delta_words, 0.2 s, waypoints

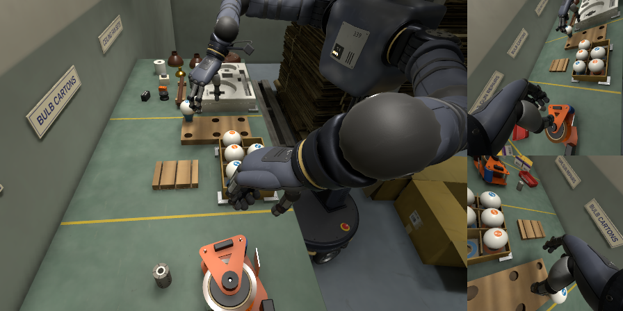R -70 419 709, -1 100 0, -63 -1 -77, 78, tips 15 0 124, 24 93 126, 6 93 126, -10 40 66, -22 39 60. L 62 321 246, 0 100 0, 77 0 -63, 27, tips 15 -26 124, 21 -68 125, 4 -68 125, -13 -68 122, -27 -71 109. Camera 574, 2 67 74, 100 -4 0

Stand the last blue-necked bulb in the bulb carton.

R left 40 away 40 tipright 1 open 1t500500500i500501500m500500500r500501500l500500500 L right 0 cw 1 close 1t500500500i500500500m500500500r500500500l500500500
